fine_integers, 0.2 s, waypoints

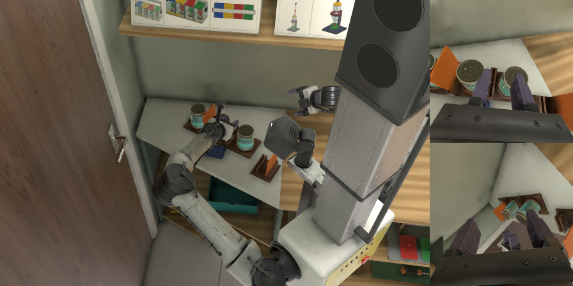R 486 -328 222, 75 18 -64, -67 15 -73, 78. L 600 -95 170, 30 -82 -48, -94 -34 -1, 36. Base. Camera -293 626 1540, 49 -36 -79, -62 -79 -3
48643,-32821,22185,-15828,17071,-5349,7788,60039,-9495,16985,18798,-13205,11187,3581,0,0,0

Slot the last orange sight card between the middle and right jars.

48641,-32816,22174,-15833,17078,-5363,7788,48775,-10472,16940,18732,-13265,11100,3581,-5,-1,-3
